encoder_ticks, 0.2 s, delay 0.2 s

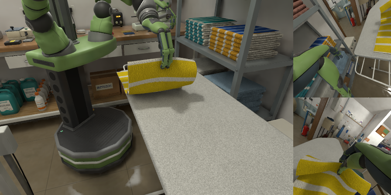R joints 8 40 20 96 -106 64 114, 765 -311 1028, 24 -24 -94, 66 -66 34, 5, tips 14 33 147, 23 52 143, 6 54 144. L joints -73 13 -67 133 -58 12 58, 515 197 1054, 0 0 -100, -100 0 0, 118, tips 15 27 141, 23 -110 144, 6 -110 144. Torso joints 494. Camera 996 -828 1236, -43 75 -51, 87 48 -3
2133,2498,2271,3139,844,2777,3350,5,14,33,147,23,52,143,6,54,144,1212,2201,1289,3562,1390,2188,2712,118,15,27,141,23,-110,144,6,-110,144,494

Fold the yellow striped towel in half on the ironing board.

2151,2598,2205,3081,677,2761,3456,0,16,56,144,20,38,137,6,45,140,1212,2201,1289,3562,1390,2189,2712,118,15,27,141,23,-110,144,6,-110,144,494
